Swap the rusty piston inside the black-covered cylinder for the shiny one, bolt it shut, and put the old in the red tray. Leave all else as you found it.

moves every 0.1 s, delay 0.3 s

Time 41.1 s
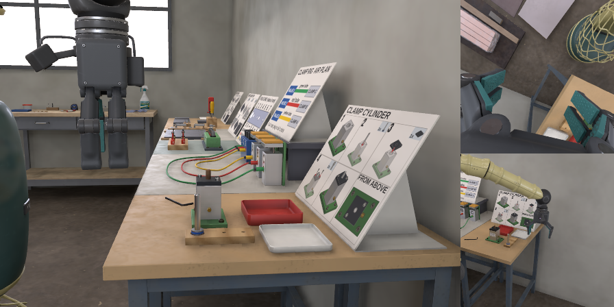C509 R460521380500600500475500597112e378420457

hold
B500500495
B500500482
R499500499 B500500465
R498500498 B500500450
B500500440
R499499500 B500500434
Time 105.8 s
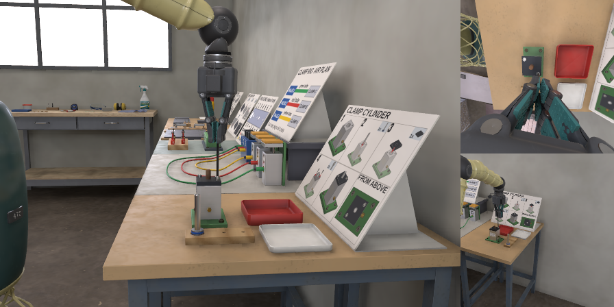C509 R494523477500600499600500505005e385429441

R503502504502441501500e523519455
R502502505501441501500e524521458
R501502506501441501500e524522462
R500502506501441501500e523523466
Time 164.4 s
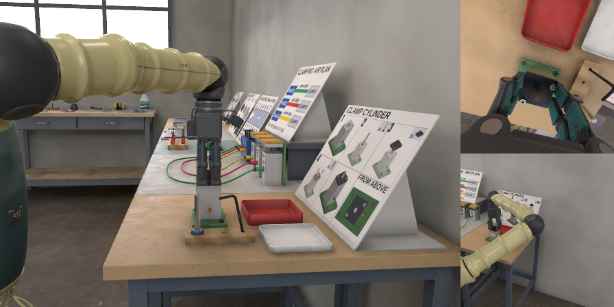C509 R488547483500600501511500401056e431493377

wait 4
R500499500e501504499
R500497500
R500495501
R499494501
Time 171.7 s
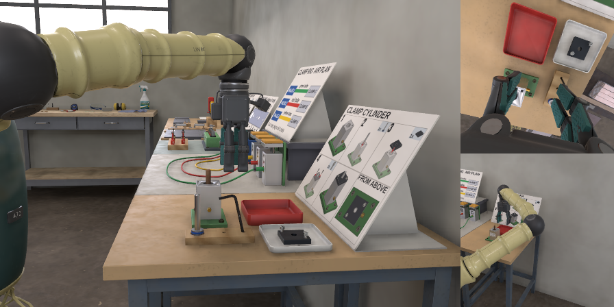C509 R498537476501600500511500401061e430491377

hold
hold
hold
hold
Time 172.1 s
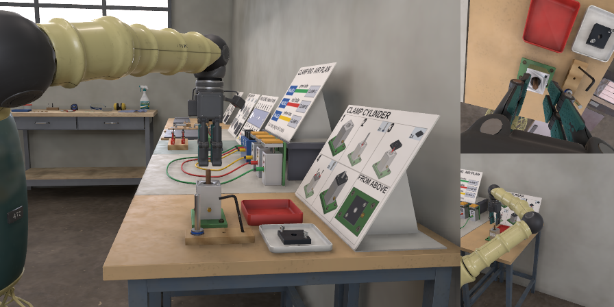C509 R488536483501600500511500401036e429489379

hold
R500503500500500500491
R500507500
R500511501
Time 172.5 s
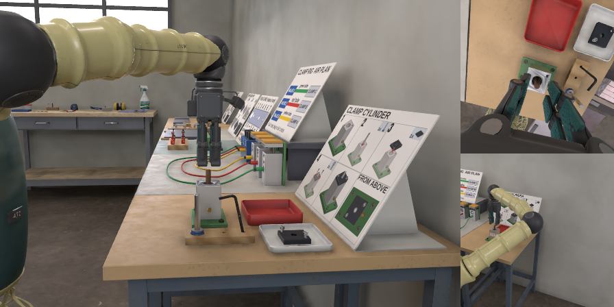C509 R488536483500600501511501401036e429490379

R499514501
R499514500
R500512500e503508497
R500508500
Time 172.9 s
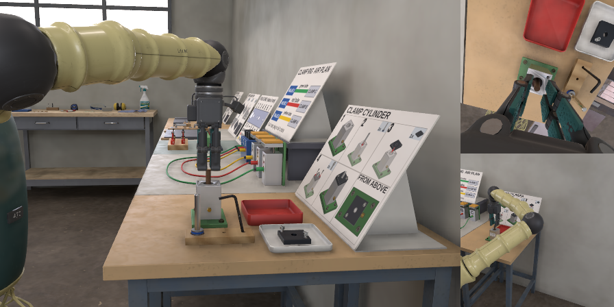C509 R488541484500600500511500401027e430491378

R500505501
hold
hold
R500500500500501500474
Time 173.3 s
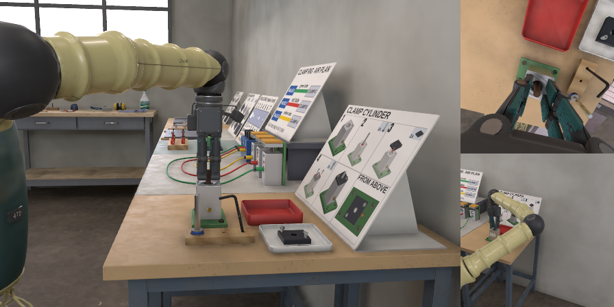C509 R488545483500600501511501401027e431493377

hold
hold
hold
hold
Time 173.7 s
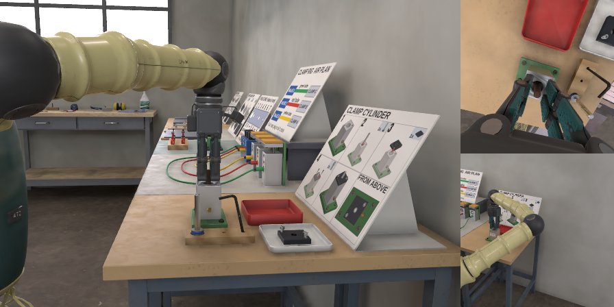C509 R488545483500600501510501400013e431493377

hold
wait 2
R500494500
R500489500
R499483500
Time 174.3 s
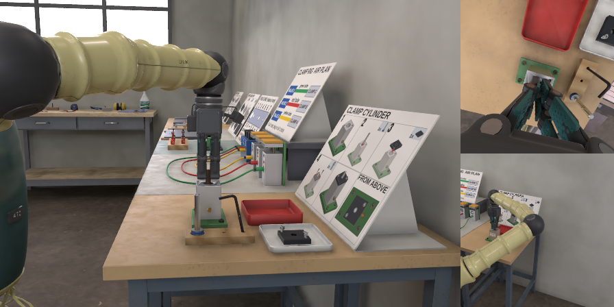C509 R488545483500600501510501400005e431493377

R500479501
R500477500e498493503
R500477500e498494503
R500478500
